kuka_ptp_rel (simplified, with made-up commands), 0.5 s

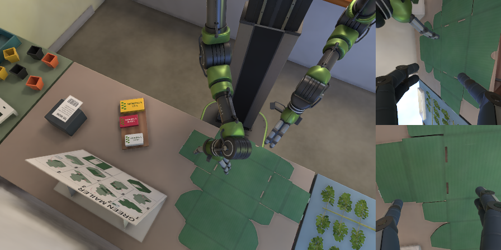R joints -27 12 74 -31 -110 -53, 470 -77 920, 1 2 -100, 23 97 2, 126, tips 0 -75 146, 12 74 147, -12 74 147. L joints -19 -36 125 0 -74 -3, 358 118 1012, 76 -30 -58, -53 22 -82, 69, tips 0 44 146, 12 -42 147, -12 -42 147. Torso joints 826. Base. Camera 820 -75 1936, -42 -13 -90, -30 95 1

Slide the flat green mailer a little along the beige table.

R: PTP_REL {A1 0.00, A2 2.22, A3 -9.33, A4 1.04, A5 5.33, A6 3.79}
L: PTP_REL {A1 -0.04, A2 -0.02, A3 0.01, A4 -0.02, A5 0.01, A6 0.05}
L: GRIP(69.7)
